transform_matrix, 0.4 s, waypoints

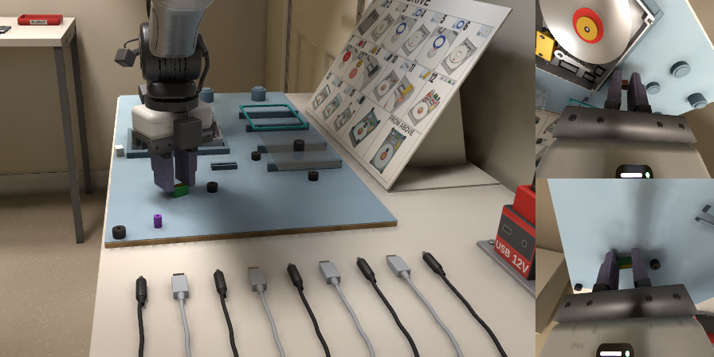R 12 -147 33, 0 0 -100, 75 66 0, 23. L -33 120 63, 0 0 -100, -64 76 0, 13. Base. Camera 144 -859 347, 0 92 -40, 100 2 3
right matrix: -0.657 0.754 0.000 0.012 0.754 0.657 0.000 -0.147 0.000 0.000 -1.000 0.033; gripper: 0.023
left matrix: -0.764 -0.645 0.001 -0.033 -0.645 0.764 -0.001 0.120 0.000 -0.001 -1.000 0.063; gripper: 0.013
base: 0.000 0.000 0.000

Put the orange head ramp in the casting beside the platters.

right matrix: -0.657 0.754 0.000 0.011 0.754 0.657 0.000 -0.147 0.000 0.000 -1.000 0.033; gripper: 0.000
left matrix: -0.192 -0.981 0.000 -0.007 -0.981 0.192 -0.002 0.098 0.002 0.000 -1.000 0.065; gripper: 0.000
